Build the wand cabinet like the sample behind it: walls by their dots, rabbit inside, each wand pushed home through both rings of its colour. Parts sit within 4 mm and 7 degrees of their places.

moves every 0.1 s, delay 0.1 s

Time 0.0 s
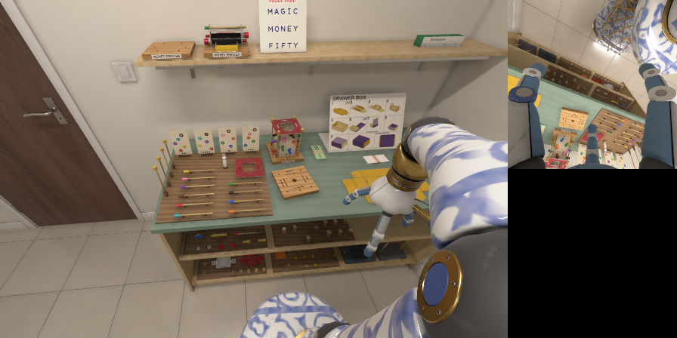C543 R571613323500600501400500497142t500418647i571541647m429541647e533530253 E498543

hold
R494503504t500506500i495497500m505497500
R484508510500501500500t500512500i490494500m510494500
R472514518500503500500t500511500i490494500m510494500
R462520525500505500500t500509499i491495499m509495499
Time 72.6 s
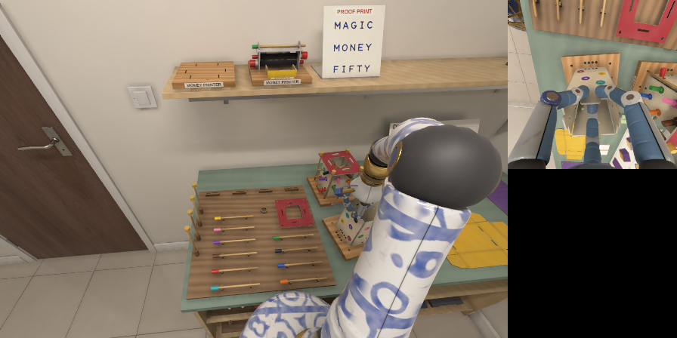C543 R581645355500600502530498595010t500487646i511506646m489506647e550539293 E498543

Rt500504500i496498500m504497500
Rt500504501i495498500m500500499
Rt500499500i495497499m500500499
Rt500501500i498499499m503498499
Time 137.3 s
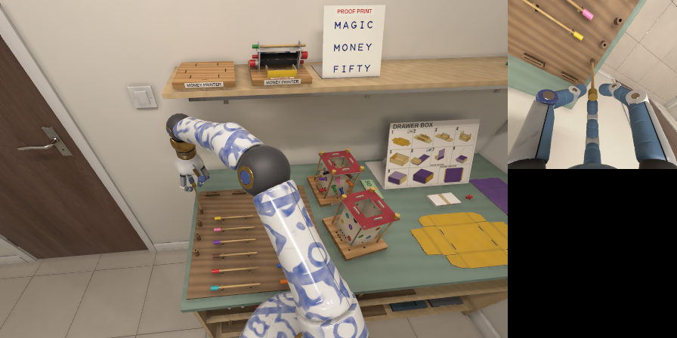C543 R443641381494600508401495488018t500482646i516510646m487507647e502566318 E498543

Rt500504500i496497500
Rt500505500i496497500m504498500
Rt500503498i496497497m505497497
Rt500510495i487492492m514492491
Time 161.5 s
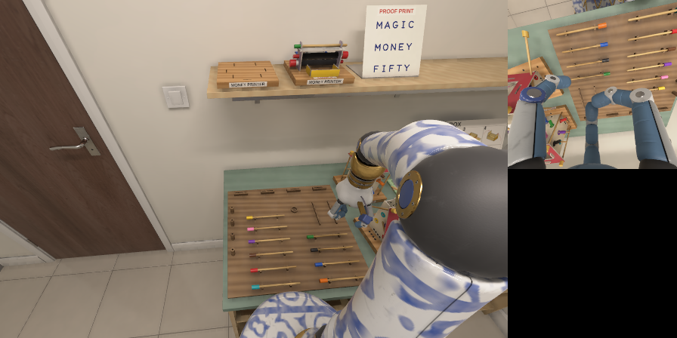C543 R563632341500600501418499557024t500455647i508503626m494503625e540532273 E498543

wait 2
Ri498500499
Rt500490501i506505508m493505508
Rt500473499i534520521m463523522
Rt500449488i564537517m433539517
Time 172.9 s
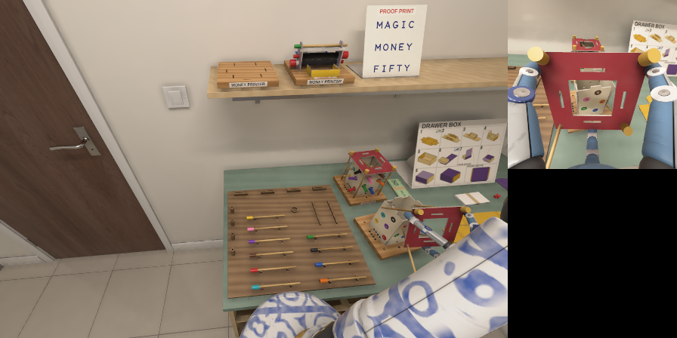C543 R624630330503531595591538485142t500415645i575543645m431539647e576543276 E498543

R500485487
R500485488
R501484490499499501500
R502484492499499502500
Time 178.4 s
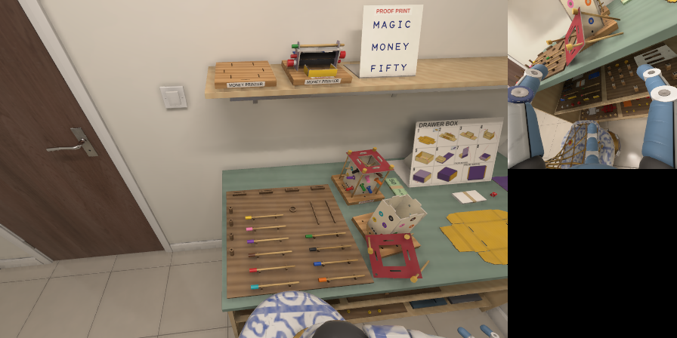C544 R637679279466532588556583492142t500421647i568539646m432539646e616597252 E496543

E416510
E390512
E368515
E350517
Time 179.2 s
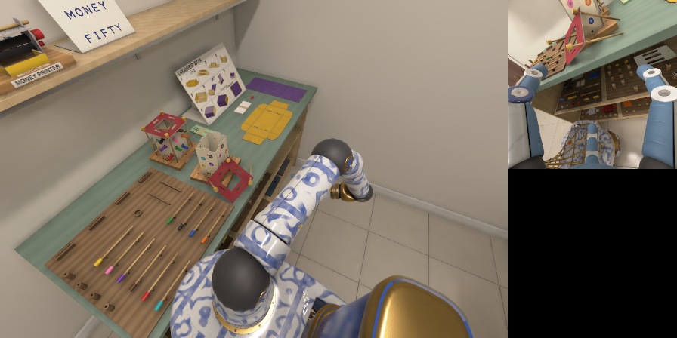C551 R507676377405532505530583547142t500421647i568539646m432539646e523594346 E430551

E336519
E349517
E367515
E390512
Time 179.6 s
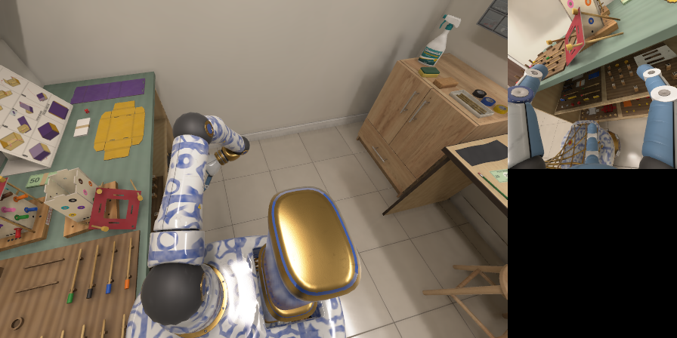C556 R413675351423532445494583556142t500421647i568539646m432539646e444592337 E392555

E417509
E446506
hold
hold
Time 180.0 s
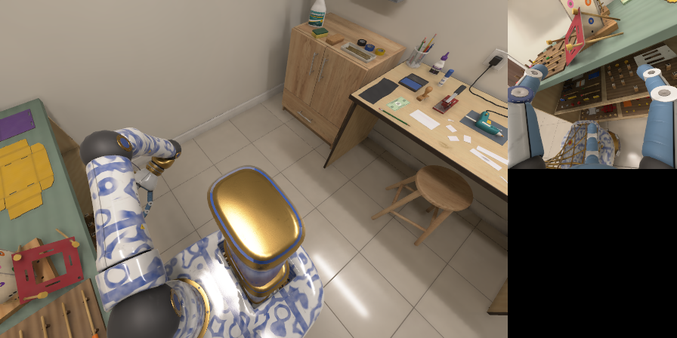C558 R381674322442532425478583552142t500421647i568539646m432539646e415591317 E375557

hold
hold
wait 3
E505500
E520498
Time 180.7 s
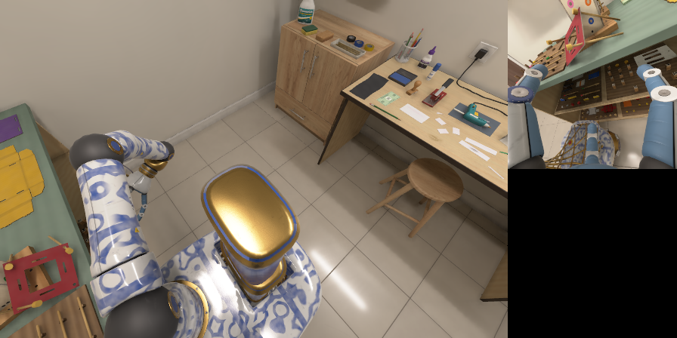C558 R380674320443532424477583552142t500421647i568539646m432539646e414591316 E374557

E543495
E570492
E597489
E622486
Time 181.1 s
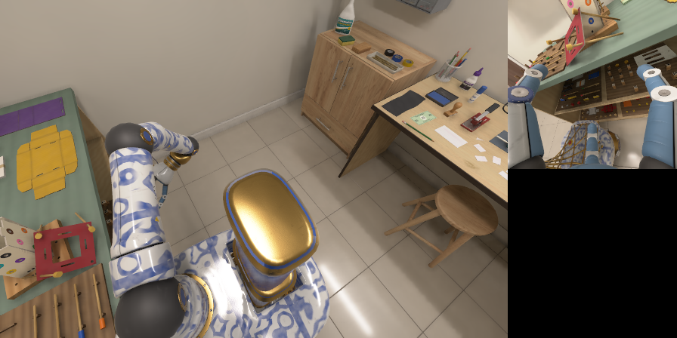C556 R406675346426532441491583555142t500421647i568539646m432539646e438592334 E388556

E642484
E658482
E669481
E675480
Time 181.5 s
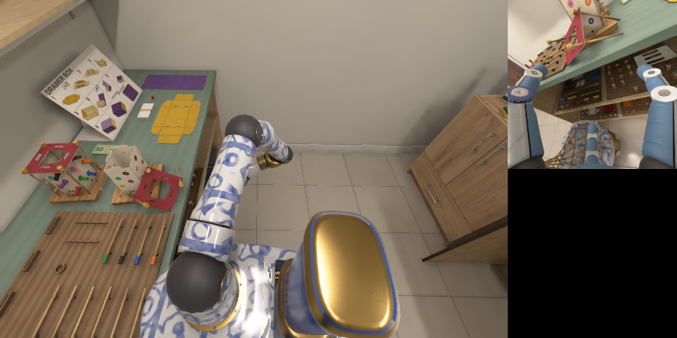C552 R495676377405532497526583550142t500421647i568539646m432539646e513594348 E425551

E676480
E670480
E659482
E642484
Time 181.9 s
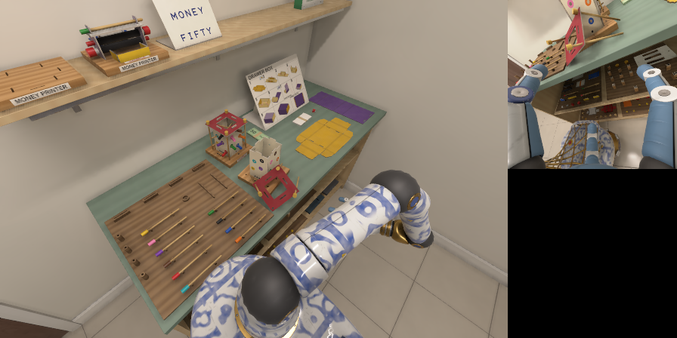C547 R596678339428532562553583519142t500421647i568539646m432539646e590595305 E468547

E621486
E596489
E569492
E540496
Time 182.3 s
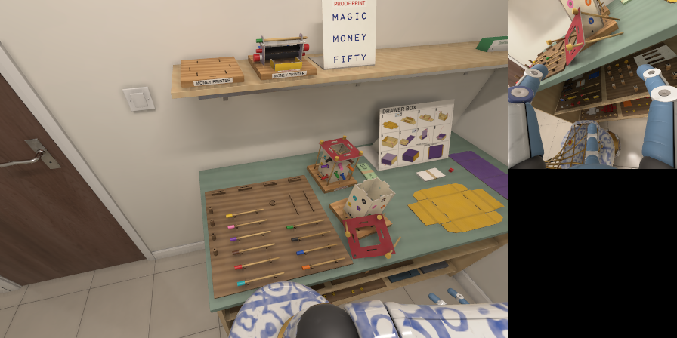C544 R636679282463532588556583493142t500421647i568539646m432539646e615597255 E495543

hold
hold
hold
hold
hold
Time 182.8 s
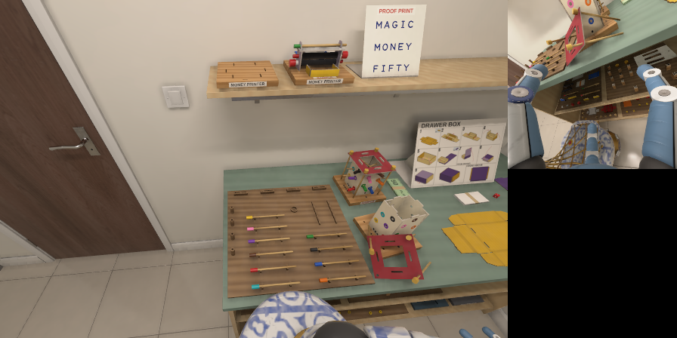C543 R639680273469532590555583490142t500419647i570541646m430541646e617597247 E498543

hold
hold
hold
Rt500498500i501501500m499501500
Rt500497500i502501500m498502500
Ri503501500m498502500
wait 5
R500502500e500503500
R500507500e500507500
R500512500e500513500
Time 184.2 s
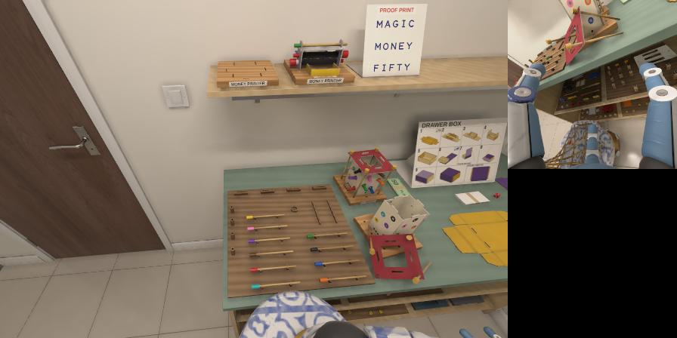C543 R639680273469532590555583490142t500418647i571541646m429541646e617597247 E498543

R500517500e500518500
R500522500e500522500
R500525500e501524499
R500523500e501523499
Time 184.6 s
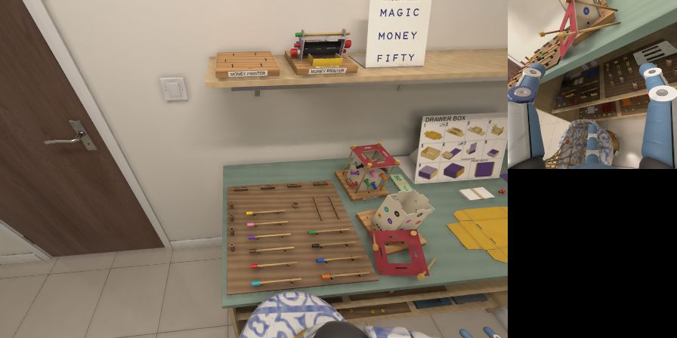C543 R639681273469532590555583490142t500418647i571541646m429541646e617598247 E498543

R500521500e500520500
R499518500e500518500
R500517500e500517500
R500517500e500517500
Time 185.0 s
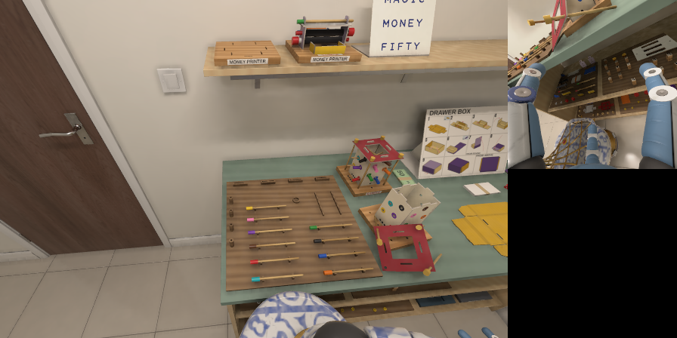C543 R639681273469532590555583490142t500418647i571541646m429541646e617598247 E498543

R500518501e500518500
R500518501e500518500
R500517500e500517500
R500515500e500515500
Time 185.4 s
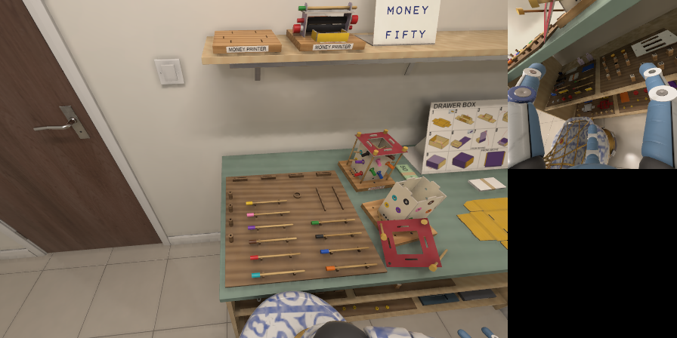C543 R639681273469532590555583490142t500418647i571541646m429541646e617599247 E498543

R500514500e500515500
R500516500e500517500
R499517500e500518500
R499519500e500520500
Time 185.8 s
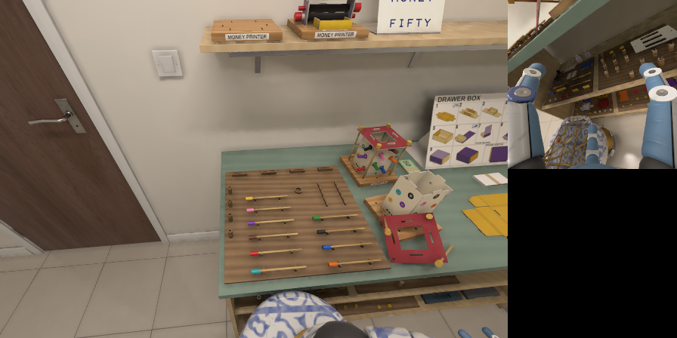C543 R639681273469532590555583490142t500418647i571541646m429541646e617598247 E498543

R500522500e500522500
R500522500e500522500
R500521500e500521500
R500520500e500520500
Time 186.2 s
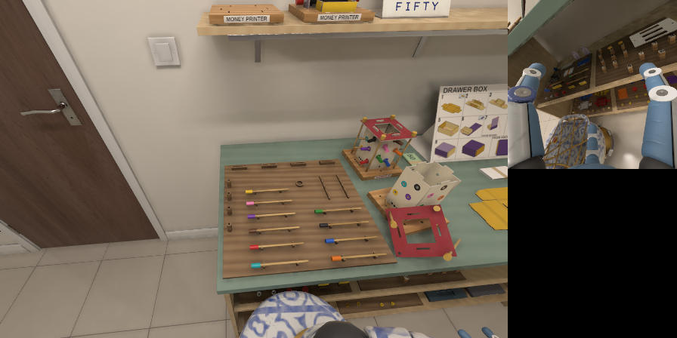C543 R639681273469532590555583490142t500418647i571541646m429541646e617598247 E498543

R500519500e500520500
R500520500e500520500
R500519500e500520500
R500516500e499517501
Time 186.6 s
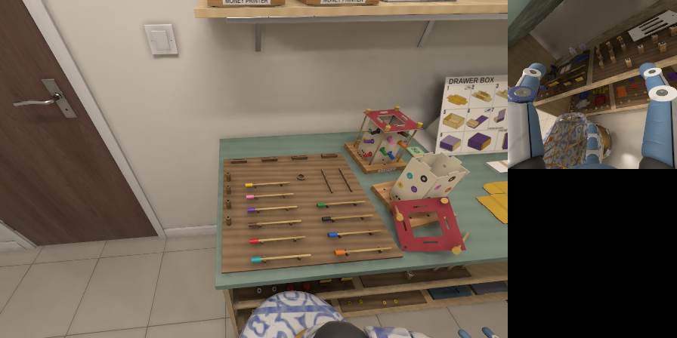C544 R639681273469532590555583490142t500418647i571541646m429541646e617598247 E498543

R500511500e499512501
hold
R500501500
hold
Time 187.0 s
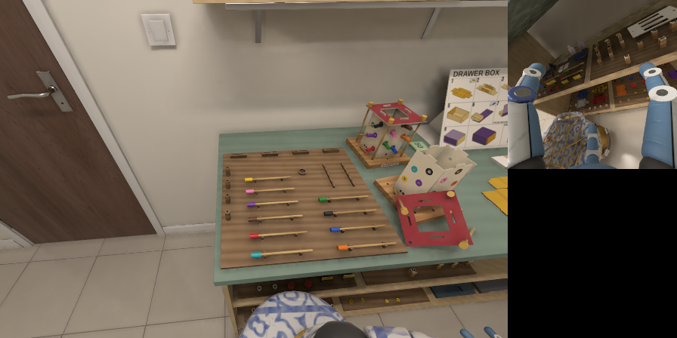C543 R639679273469532590555583490142t500418647i571541646m429541646e617597247 E498543

hold
hold
R493509498496502501500t500504500i496498500m503498500
R486518495491505502500t500510500i491496500m508495500
R482523493488506502500t500512500i489494500m510494500
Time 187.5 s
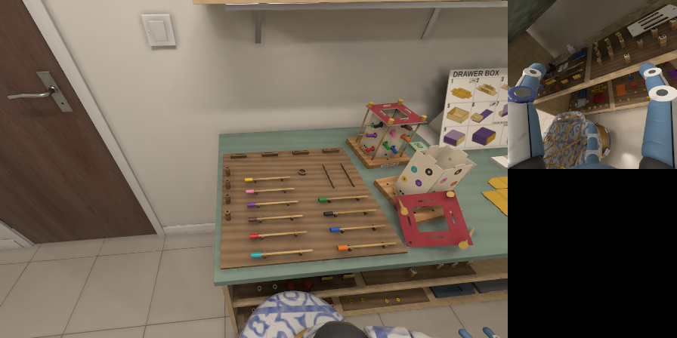C543 R637682272471535589554583485142t500421647i569539647m431540647e617595248 E498543

R480525493487507503500t500510500i490494500m510494500
R478526493486507503500t500507500i490494500m510494500
R478526493485507503500t500505500i490494500m510494500
R478527492485507503500t500505500i490494500m510494500
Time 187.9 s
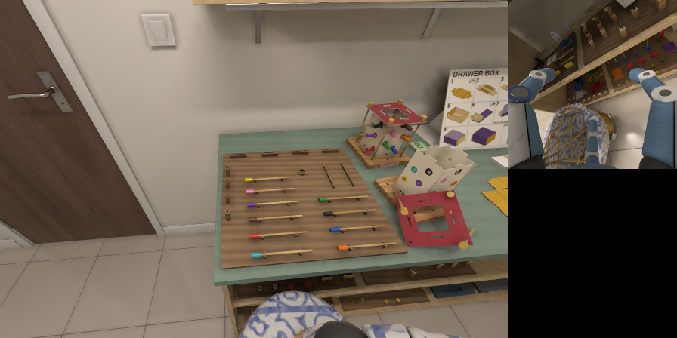C543 R629694269479551584548580464114t500434647i556532647m444532647e616592251 E498543

R479527493486507503500t500506500i490494500m510494500
R479527493485507504500t500507500i490494500m510494500
R479527493485507504500t500508500i491495500m509495500
R478527493485507503500t500509500i496498500m504497500e501504516
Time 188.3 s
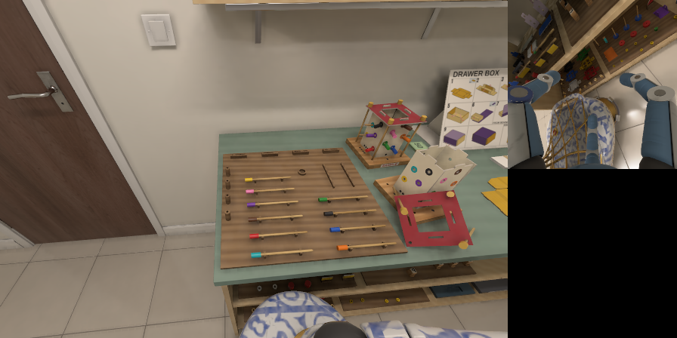C543 R620706265485567573539572442090t500441647i544525647m456525647e616592256 E498543

R478526493485506503500t500509500i497498500m503498500
R479527493485507503500t500509500i498499500m502499500
R479527493486507503500t500499500i495497500m505497500
R479527493486507503500t500502500i492495499m508495499
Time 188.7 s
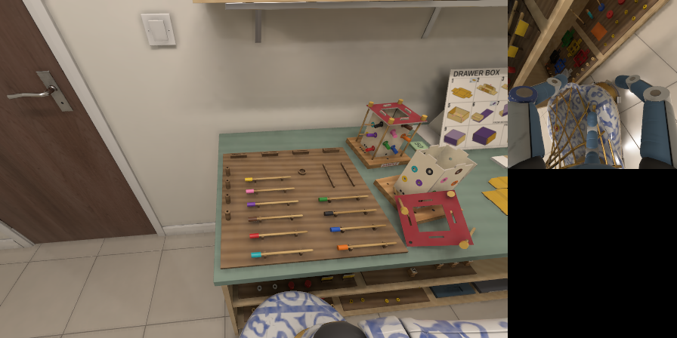C543 R611718261489580559529559425077t500452647i540523647m460523647e617595261 E498543

R479526494485507503500i499500500m501500500
R479527494485507503500t500506499i497498499m503498499
R479527494486507503500t500502499i504503500m496502500
R483522494488506503500t500501500
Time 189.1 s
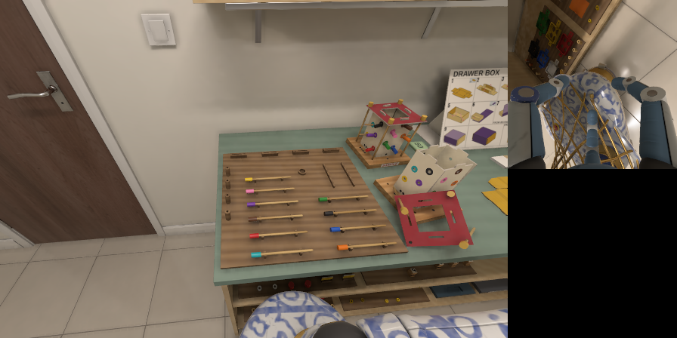C544 R602730258490590542518543412069t500455646i535520646m465520646e618601266 E498543

R486517495490505502500
R492509498494502501500
hold
R500500500
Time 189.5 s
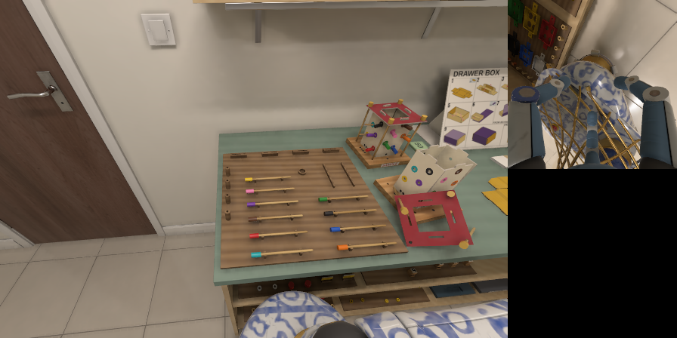C544 R597736256490594532511533406074t500455647i538523646m462522646e618604270 E498543

hold
R499501500t500503498i497498497m503498497
R494507501497501499500t500508493i492495490m508496490
R488513501494502498500t500511489i489493487m511494487
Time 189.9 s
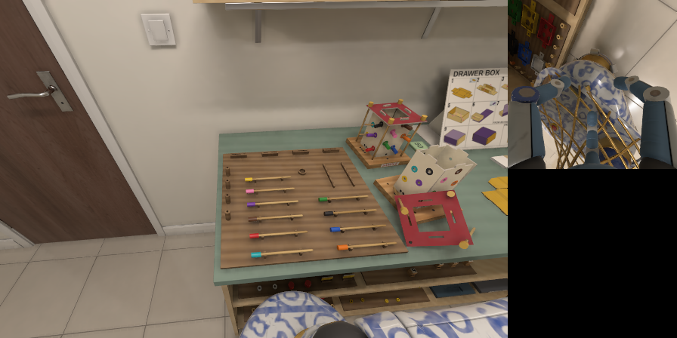C543 R596737256490595531511532406065t500458644i535520643m465520643e618605270 E498543

R484516500493502498500t500512489i490494490m510495490
R482517499492502498500t500510493i491495495m509495495
R481517499492502498500i491495498m509495498
R481517499492502497500i495497499m505497499
